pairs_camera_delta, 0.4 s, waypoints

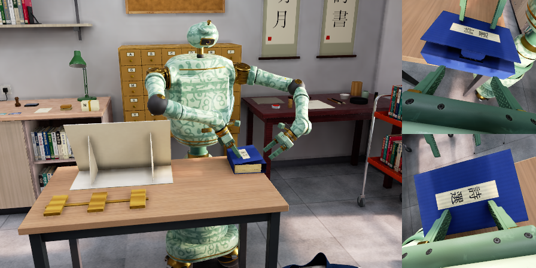R 179 90 1693, 56 77 31, 8 31 -95, 74. L 338 95 1711, -76 63 13, -9 -31 95, 91. Base. Camera 672, -1 -95 -30

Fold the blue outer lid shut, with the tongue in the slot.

R: position x=+3 y=+5 z=+2 rotation rx=+0.4 ry=-0.2 rz=+0.3 grip=-1 | L: position x=+0 y=+0 z=+0 | base forward=+0 left=+0 turn_left=+0.0
